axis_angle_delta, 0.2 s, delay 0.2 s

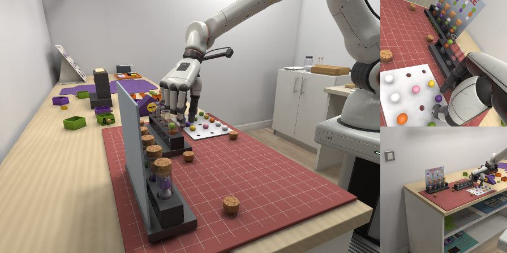R 617 -300 36, 2 1 -100, 90 44 2, 17, tips 21 38 176, 21 91 178, 9 62 105, -14 57 94, -30 55 85. Camera 1007 302 277, -52 -78 -35, -83 56 -2

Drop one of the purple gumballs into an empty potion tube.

position: -0.1 0.0 -0.2; rotation: -0.78 -0.63 -0.06 0.1; gripper: 0.7; thumb: 0.0 0.6 0.0; index: 0.1 -1.0 0.0; middle: -0.1 0.0 0.0; ring: 0.0 0.0 0.0; little: 0.0 0.0 0.0
